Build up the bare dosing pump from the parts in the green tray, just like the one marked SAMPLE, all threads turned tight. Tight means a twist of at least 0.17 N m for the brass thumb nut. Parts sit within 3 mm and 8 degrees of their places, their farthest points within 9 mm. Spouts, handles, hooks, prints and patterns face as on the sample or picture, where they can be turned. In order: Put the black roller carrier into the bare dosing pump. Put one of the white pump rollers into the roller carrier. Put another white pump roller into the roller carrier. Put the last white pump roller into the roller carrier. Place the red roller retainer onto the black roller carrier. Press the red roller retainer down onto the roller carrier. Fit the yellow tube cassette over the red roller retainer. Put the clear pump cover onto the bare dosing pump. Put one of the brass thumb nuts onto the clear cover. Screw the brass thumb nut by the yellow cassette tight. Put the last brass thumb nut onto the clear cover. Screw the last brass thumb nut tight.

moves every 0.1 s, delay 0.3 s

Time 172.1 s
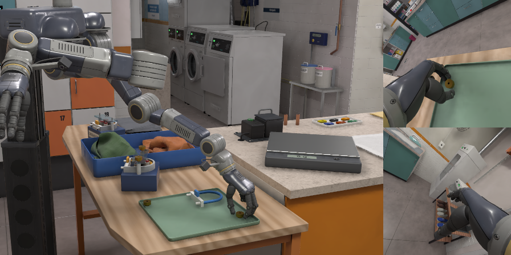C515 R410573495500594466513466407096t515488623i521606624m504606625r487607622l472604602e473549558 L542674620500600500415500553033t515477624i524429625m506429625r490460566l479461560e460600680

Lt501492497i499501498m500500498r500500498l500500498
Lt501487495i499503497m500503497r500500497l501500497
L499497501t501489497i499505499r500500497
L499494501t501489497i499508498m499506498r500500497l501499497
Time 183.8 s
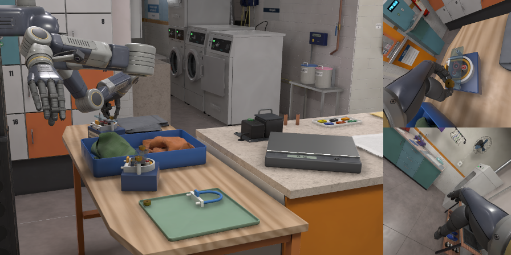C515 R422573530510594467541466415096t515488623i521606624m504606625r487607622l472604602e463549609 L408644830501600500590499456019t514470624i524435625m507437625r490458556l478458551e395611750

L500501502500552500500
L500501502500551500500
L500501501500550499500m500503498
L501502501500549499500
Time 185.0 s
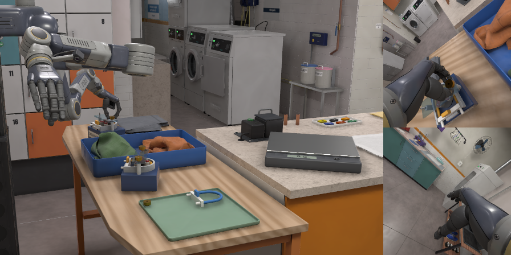C515 R422573530510594468541466415096t515488623i521606624m504606625r487607622l472604602e463549609 L408645831500600500408500462019t515471624i524437625m507438624r490458556l478458551e375618753

L501501498499545500500
L501501498499537500500
L500501498499522500500
hold
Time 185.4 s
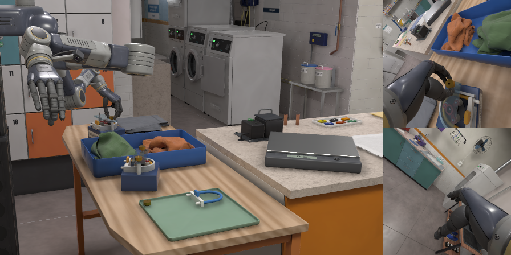C515 R422573530510594468541466415096t515488623i521606624m504606625r487607622l472604602e463549609 L408645831500600501407499536018t516471625i524437625m506439624r490458556l478458551e376608771

Lt500485495m501500500
hold
Lt500489497i499505499
L500500498t500496500i500502500m499501500
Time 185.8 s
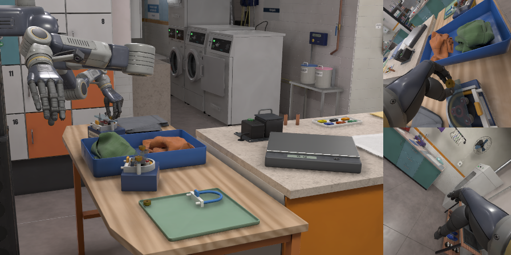C515 R422573530510594467541466415096t515488623i521606624m504606625r487607622l472604602e463549609 L408645831501600501425500566018t516471625i524436625m506439625r490458556l478458551e376602779

L500500497499498501500t501501501i500499500m499500500
L500500497499493501500t501502500i500498500m499498500
L499499498500487501500t501503500i500497500m500497500
L498498498500472500500t501503499i500496500m500495500
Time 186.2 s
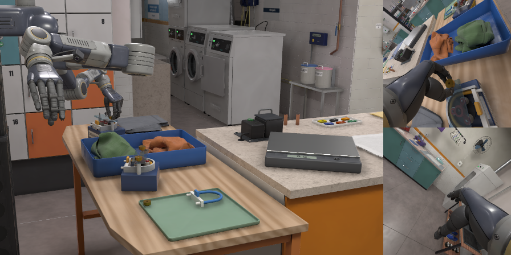C515 R422573530510594467541466415096t515488623i521606624m504606625r487607622l472604602e463549609 L408645831501600501425500566019t516471624i524436626m506438625r490458556l478458551e376602779

L498498498500456500500t500503499i500496500m500494500r500502503l500501501
L499498498500448500500t500503499m500495500r500502506l501502505
L499498499500447500500t499501500m501496500r500502506l500501504
L499499499500447500500r500500503l501502504
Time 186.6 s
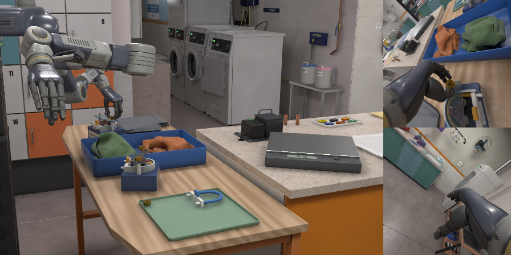C515 R422573530510594467541466415096t515488623i521606624m504606625r487607622l472604602e463549609 L408645831500600500412500547027t516476625i524433626m506435625r490458556l478458551e376607773

L499500500500447500500r500500502l501502503
L499499500500448500500t500499500r500500502l501501503
L499499500500449500500r500500502l500500502
L500499500500449500500r500500502
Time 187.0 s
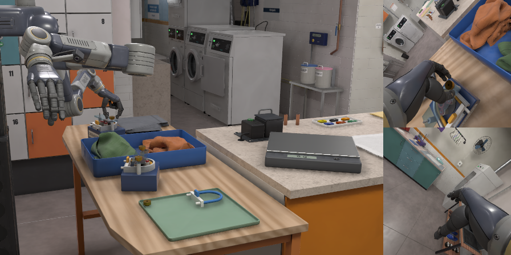C515 R422573530510594467541466415096t515488623i521606624m504606625r487607622l472604602e463549609 L408644830499600500405499470033t515478624i524430626m506430625r490460562l478460555e375617754

L500500500500449499500r500500502l500500501
L500500501500449499500l500500501
L499500501500448500500
L499500501500446501500
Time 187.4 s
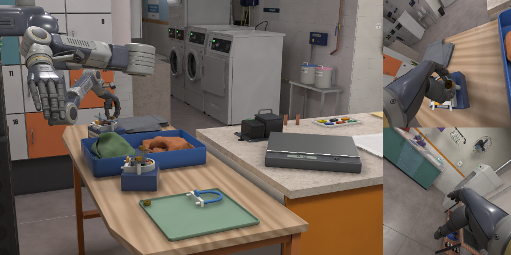C515 R422573530510594467541466415096t515488623i521606624m504606625r487607622l472604602e463549609 L408644830499600499453499412032t515477624i524430626m507429625r490460565l479461558e372621741

L499500501500446501500
L499500500500446500500
L499500500499446500500
L499500500499446500500
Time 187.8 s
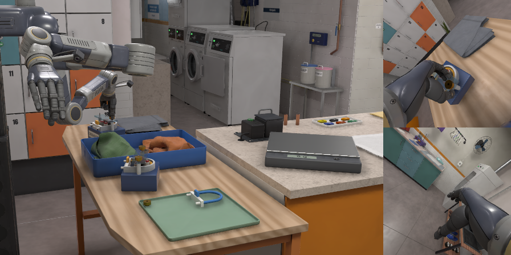C515 R422573530510594468541466415096t515488623i521606624m504606625r487607622l472604602e463549609 L408644830500600500519500402032t515477624i524430626m507429625r490460566l479461559e378620741

L498499500499446500500
L499499499500453500500
L499499500500462500500
L498499500500476500500
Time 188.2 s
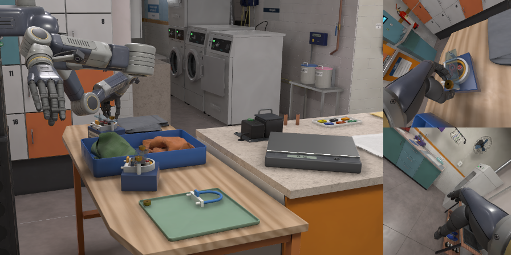C515 R422573530510594468541466415096t515488623i521606624m504606625r487607622l472604602e463549609 L408644831500600500589500455032t515477624i524430626m507429625r490460566l479461559e395611751

hold
L499500499499498500500
hold
hold
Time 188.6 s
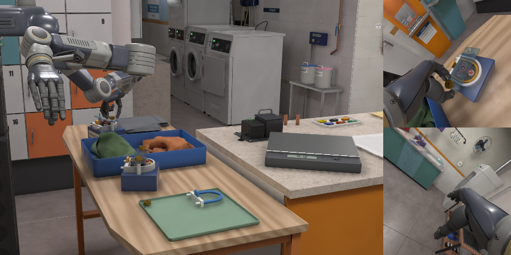C515 R422573530510594468541466415096t515488623i521606624m504606625r487607622l472604602e463549609 L408644831500600500600500507032t515477624i524430626m507429625r490460566l479461559e404599762

L499500500500501500500t500499500i500503500m500501500
Lt500490500i500511500m500509500
L499500500501501499500t500488500i500512500m500511500
L499500500501502499500t500490500i500507499m500510500
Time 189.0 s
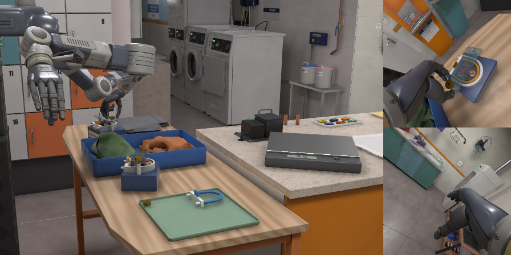C515 R422573530510594468541466415096t515488623i521606624m504606625r487607622l472604602e463549609 L408644830500600500599500512032t515477624i524430626m507429625r490460566l479461559e404599762

L499500499500506500500t500498498i499503498m500499499
L500500500499513500500t501492497i498505498m499500498r500500498l500499498
L500500501500528500500t501487495i498507497m499503497r500500497l501500497
L499500500500544500500t501488497r500500497l501499497
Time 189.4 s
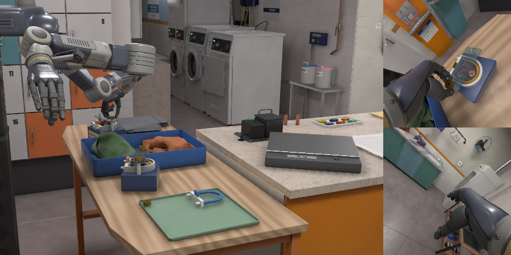C515 R422573530510594468541466415096t515488623i521606624m504606625r487607622l472604602e463549609 L408644831500600501600500510020t515472625i525437627m507436626r490460566l479461559e404599762

L499499500500551500500t502488497i499509498m500505499r500500497l501499497
L499499500500553499500i499509498r500500497
L500499500500553499500r500500497l500500498
L500500500500552500500r500500497l500500498
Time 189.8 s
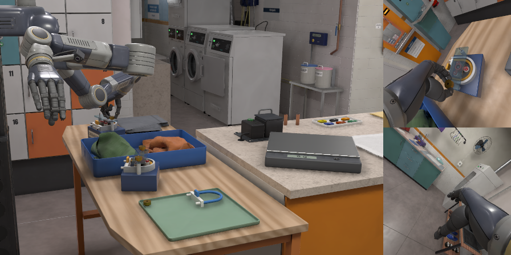C515 R422573530510594467541466415096t515488623i521606624m504606625r487607622l472604602e463549609 L408644831500600500595500469019t514470624i524436625m506436624r490460563l479461557e398608754

L500500500500552500500
L500500500500552500500r500499497l500499498
L500500500501552500500
L500500500500551499500
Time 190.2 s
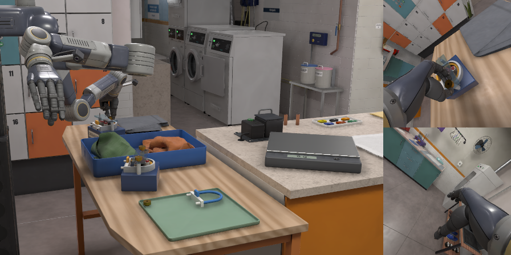C515 R422573530510594468541466415096t515488623i521606624m504606625r487607622l472604602e463549609 L408644830500600499545499411019t515471624i524437626m506436625r490460560l479460554e382618743

L500500500500550499500r499499499l500499499
L501500499500550499500
L501500499500551500500
L501500499500553500500r500498499
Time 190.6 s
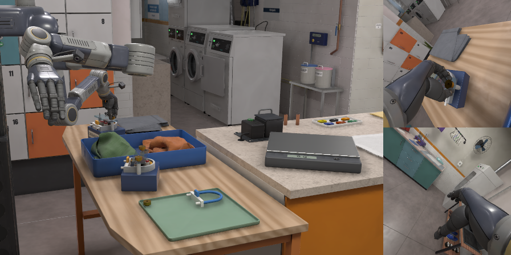C515 R422573530510594468541466415096t515488623i521606624m504606625r487607622l472604602e463549609 L408644830499600499470499405019t514471624i524437626m506437625r490459557l479459552e373621739

L500500499500554499500
L500500499500553499500
L500500499500553500500
L500499499500553500500
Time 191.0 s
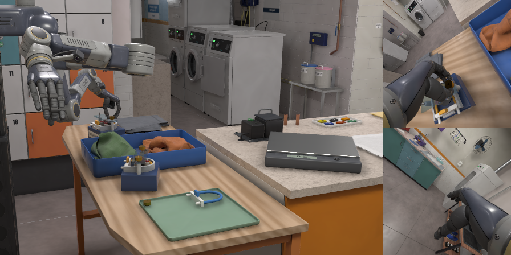C515 R422573530510594468541466415096t515488623i521606624m504606625r487607622l472604602e463549609 L408644830499600500412499452019t514472624i524438626m506437625r490458556l478458551e375619750

L500499499499546500500
L500499499499537500500
L499499499500523500500
hold
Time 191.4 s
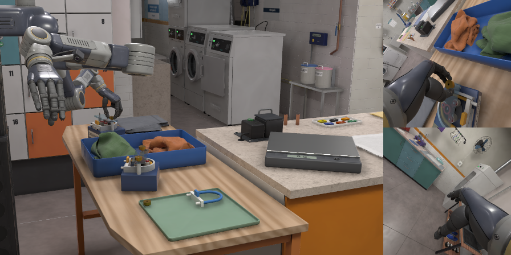C515 R422573530510594468541466415096t515488623i521606624m504606625r487607622l472604602e463549609 L408644830500600501404500529019t515472624i524438626m506438625r490457556l478458551e376610769

hold
Lt500488497i499507498m500501499
Lt500490498i499506499m500499500
hold
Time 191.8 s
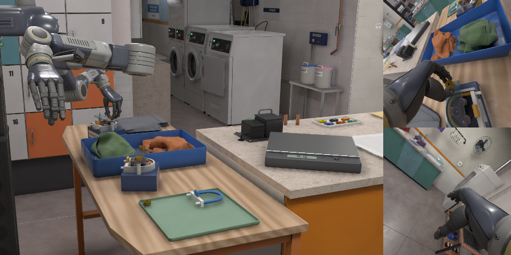C515 R422573530510594467541466415096t515488623i521606624m504606625r487607622l472604602e463549609 L408644830500600500421500561019t516472624i524437626m506438625r490457556l478458551e376604777

L500499498i499506498m500501500
hold
L501500498
Lt501488497i499506498m500502499
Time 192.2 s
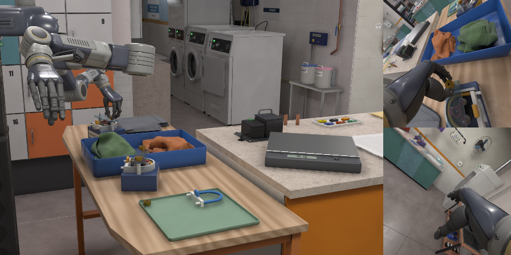C515 R422573530510594467541466415096t515488623i521606624m504606625r487607622l472604602e463549609 L408644830500600500421500561020t515472625i524437626m506436625r490457556l478458551e376604777

Lt502486496i499507498
Lt502485496
Lt501491498i499504499
L500499498500499500500t500499500i500501500m500501500
L500499498500496500500t500502500i500499500m500499500
L500500499500492500500t500502500i500497500m500497500
L500500499500482500500t500503500i500496500m500495500
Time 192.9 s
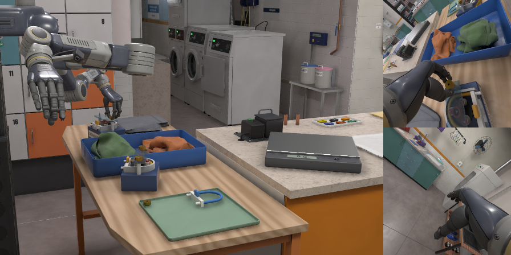C515 R422573530510594467541466415096t515488623i521606624m504606625r487607622l472604602e463549609 L408644830500600500420500561020t515472625i524438626m506437624r490457556l478458551e376604777

L500500500500465500500t500504500i500492500m500494501r500501501l500501501
L499500499500453500500i500494500r500501502l500500503
L499499499500449500500t501501499r500502506l500501504
L499499499500448500500t501499500m500499500r500501504l501503504
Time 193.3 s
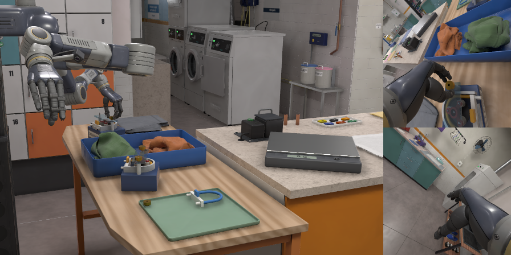C515 R422573530510594467541466415096t515488623i521606624m504606625r487607622l472604602e463549609 L408644830500600500412500548026t514476625i524435626m506435625r490457556l478458551e376606774

L499499500500448500500i499500500r500503504l501502505
L499500500500448500500m500499500r500502503
L500500500500448500500t500499500r500501503
L499500501500448500500l500500502
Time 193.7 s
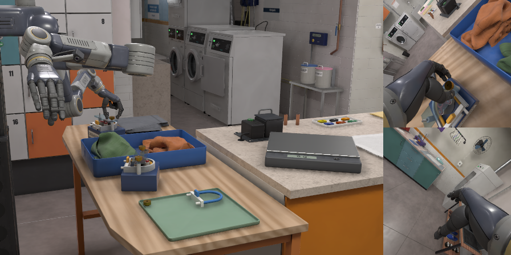C515 R422573530510594467541466415096t515488623i521606624m504606625r487607622l472604602e463549609 L408644830499600499406499467033t515478625i524429626m506430625r490459561l478461556e375616756

L499499501501449500500r500500502
L500499500501449500500r500499502
L500500500500449500500
L500500501500448500500
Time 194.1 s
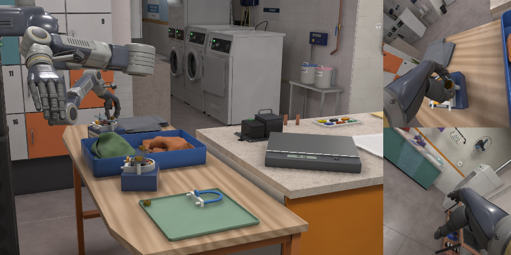C515 R422573530510594467541466415096t515488623i521606624m504606625r487607622l472604602e463549609 L408644830499600499448499415033t515477625i523429626m506430625r490461564l479461559e372621741

L499500501500447500500
L499500500499447500500
L499500500499447500500
L499500500499447500500
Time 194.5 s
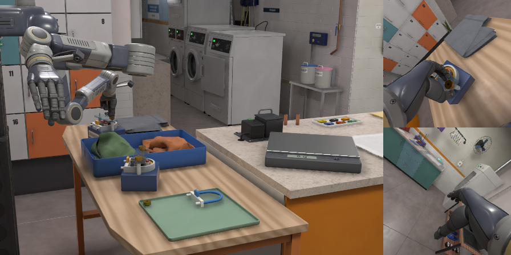C515 R422573530510594468541466415096t515488623i521606624m504606625r487607622l472604602e463549609 L408644830500600500531500405033t515477625i523429626m506430625r490460566l478461560e377620740

L499500500499448500500
L498500500500450500500
L498499499500457500500
L499499499499469500500
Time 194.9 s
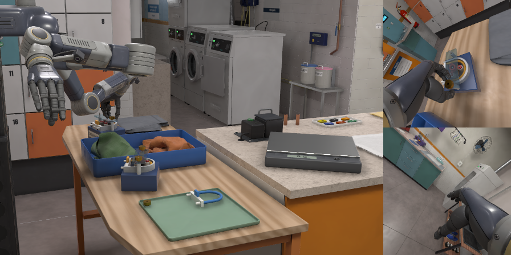C515 R422573530510594468541466415096t515488623i521606624m504606625r487607622l472604602e463549609 L408644830501600500590499455033t515477625i523429626m506430625r490460566l478461560e393612749

L499499500500484500500
L499499500500495500500
hold
hold
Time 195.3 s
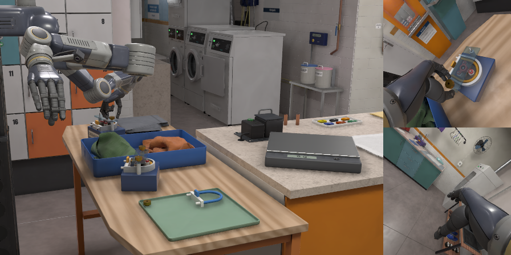C515 R422573530510594467541466415096t515488623i521606624m504606625r487607622l472604602e463549609 L408644830500600500600500510033t515477625i523429626m506430625r490460566l478461560e403600761

hold
hold
L498501501
hold
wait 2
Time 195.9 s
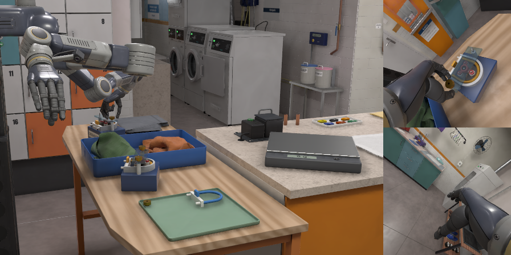C515 R422573530510594468541466415096t515488623i521606624m504606625r487607622l472604602e463549609 L408644830500600500599500511033t515477625i523429626m506430625r490460566l478461560e404599762

Lt500493500i500507500m500506500
L499500500500501500500t500487500i500513500m500512500
Lt500495500i500505500m500504500
L499499500500502500500t500494498i500502499m500501499r500500499l501500499
L500500500500506500500t501489496i499504497m500502497r500500497l501500497
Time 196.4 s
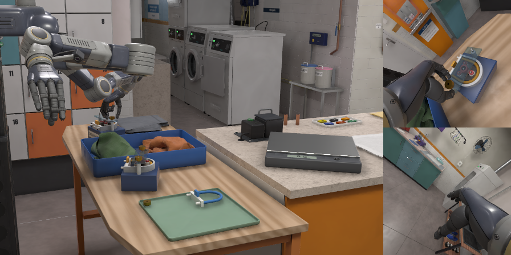C515 R422573530510594468541466415096t515488623i521606624m504606625r487607622l472604602e463549609 L408644831500600500599500511030t515476625i523431626m506431625r490460566l478461560e404599762

L499500500500513500500t501486495i499506497m500505497
L499499500500529499500t501488497m500505498r500500497l501500497
L499499500500544499500t501488497i499508499m500506499r500500497l501500497e480529468
L499499500501552500500r500500497
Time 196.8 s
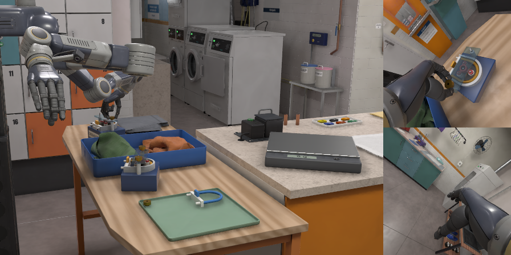C515 R422573530510594468541466415096t515488623i521606624m504606625r487607622l472604602e463549609 L408644831500600500600500508021t515471625i524435626m506435625r490460566l479461559e403600761

L499499500501553500500i499507498r500500497l500500498
L499500500500553500500m500505498r500500497l500500498
L500500501500554500500
L500499501500554500500r500499498l500499498
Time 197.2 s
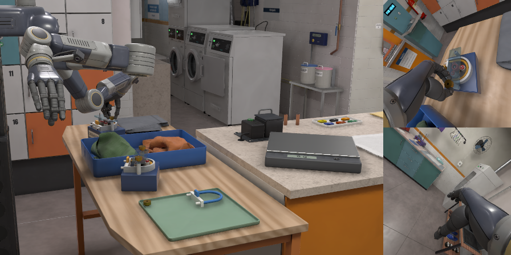C515 R422573530510594468541466415096t515488623i521606624m504606625r487607622l472604602e463549609 L408645830500600500587500450019t515470624i524436626m506436625r490460561l480461555e395611749

L500499500500553500500
L500500500500552500500
L500499500500552499500t502487496r499499499l500499499e484502503
L500499500500552499500e487500513
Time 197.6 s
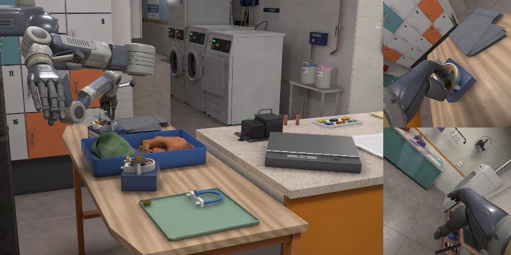C515 R422573530510594468541466415096t515488623i521606624m504606625r487607622l472604602e463549609 L408645830500600499534499406019t515471624i523436625m506436625r491460558l479461553e378620740

L500500500500551499500
L501500500500552499500r500499499l500499499
L501499500500554499500
L501499499500554499500
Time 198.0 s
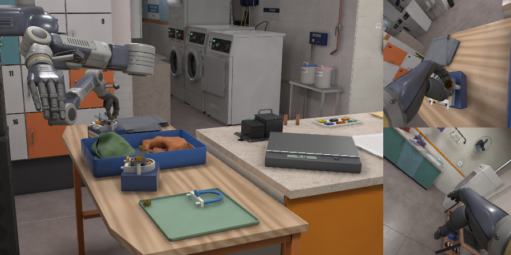C515 R422573530510594468541466415096t515488623i521606624m504606625r487607622l472604602e463549609 L408645830499600499449499414019t515471624i523436625m506437625r490459557l478459551e371621741

L501499499500554500500
L501499499500555500500
L501499499499554500500
L500499499499547500500
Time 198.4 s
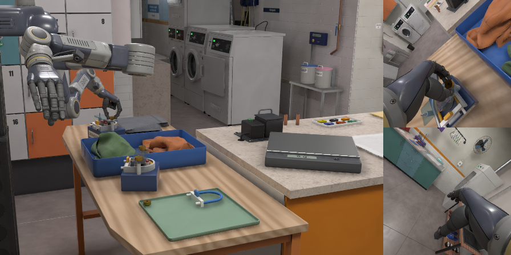C515 R422573530510594468541466415096t515488623i521606624m504606625r487607622l472604602e463549609 L408645830499600500403500475019t516471624i523436625m506437625r490458556l478458551e373617756

L500499499499538500500t498486496m500502499r500499500
L500499499499523500500
L500499498499509500500
hold
